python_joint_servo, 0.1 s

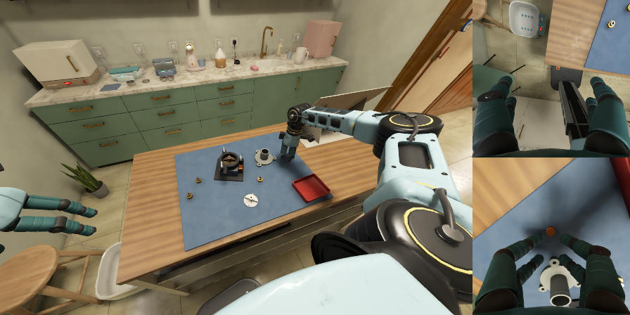R joints 90 71 -110 75 -85 71 45, 475 -500 48, 0 0 -100, -75 67 0, 25, tips 19 -21 131, 19 21 131, -19 20 131, -19 -20 131. L joints 130 63 -104 126 -63 98 -27, 352 212 296, 0 0 -100, 0 -100 0, 112, tips 19 66 131, 19 -66 131, -19 -66 131, -19 66 131. Torso joints 745. Base. Head -28 47. Camera 124 -39 585, 60 -33 -73, -47 -88 0
right.servo_j([1.576, 1.246, -1.912, 1.317, -1.483, 1.244, 0.787])
right.gripper.move(0.025)
right.move_thumb(0.019, -0.021, 0.131)
right.move_index(0.019, 0.021, 0.131)
right.move_middle(-0.019, 0.020, 0.131)
right.move_ring(-0.019, -0.020, 0.131)
left.servo_j([2.267, 1.097, -1.810, 2.195, -1.093, 1.703, -0.478])
left.gripper.move(0.112)
left.move_thumb(0.019, 0.066, 0.131)
left.move_index(0.019, -0.066, 0.131)
left.move_middle(-0.019, -0.066, 0.131)
left.move_ring(-0.019, 0.066, 0.131)
torso.move(0.745)
base.move(0.000, 0.000, 0.000)
head.move(-0.494, 0.812)

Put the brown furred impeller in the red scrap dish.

right.servo_j([1.587, 1.253, -1.908, 1.329, -1.487, 1.257, 0.793])
right.move_index(0.019, 0.022, 0.131)
right.move_middle(-0.019, 0.021, 0.131)
head.move(-0.491, 0.812)
